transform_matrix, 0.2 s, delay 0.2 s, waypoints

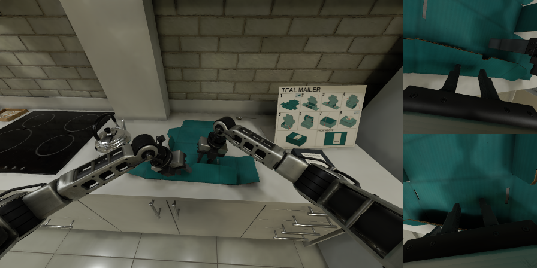R 492 -11 842, 2 33 -94, 3 -94 -33, 39. L 425 70 865, 22 -42 -88, -6 -91 42, 38. Base. Head 0 41. Camera 120 0 1325, 75 0 -66, 0 -100 0
right matrix: 0.999 0.032 0.023 0.492 0.023 -0.945 0.327 -0.011 0.032 -0.326 -0.945 0.842; gripper: 0.039
left matrix: 0.974 -0.057 0.221 0.425 0.043 -0.906 -0.420 0.070 0.225 0.419 -0.880 0.865; gripper: 0.038
base: 0.000 0.000 0.000
head: 0.000 0.721

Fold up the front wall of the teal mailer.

right matrix: 1.000 0.022 -0.007 0.491 0.023 -0.950 0.311 -0.015 0.000 -0.311 -0.950 0.832; gripper: 0.040
left matrix: 0.976 -0.047 0.214 0.432 0.045 -0.914 -0.403 0.074 0.215 0.403 -0.890 0.844; gripper: 0.040
head: 0.011 0.718
